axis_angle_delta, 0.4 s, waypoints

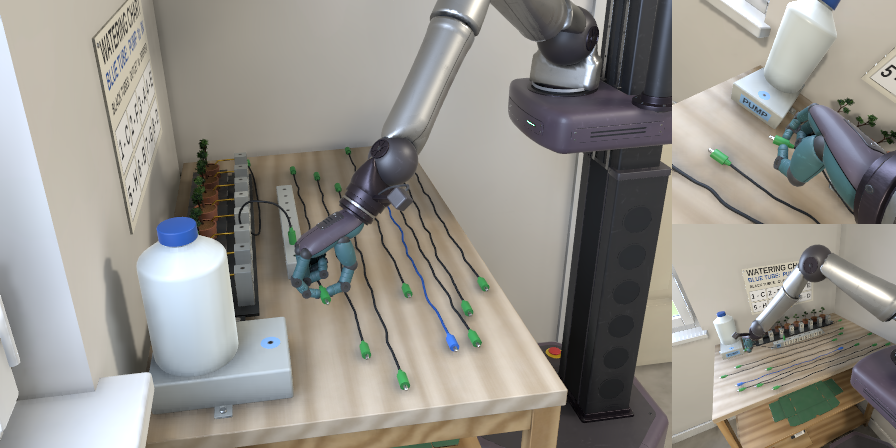R 614 445 917, 9 21 -97, 98 17 12, 1, tips 18 35 106, 18 57 108, 7 45 63, -10 42 56, -22 42 51. Base. Camera 682 1354 1493, -9 -89 -44, -99 13 -5

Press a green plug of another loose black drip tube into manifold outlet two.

position: 0.1 -6.5 2.9; rotation: -0.60 -0.64 0.47 32.4; gripper: 0.0; thumb: 0.2 1.6 -0.9; index: 0.4 -1.6 -1.1; middle: 0.0 0.0 0.1; ring: 0.0 0.0 0.0; little: 0.1 -0.1 0.1
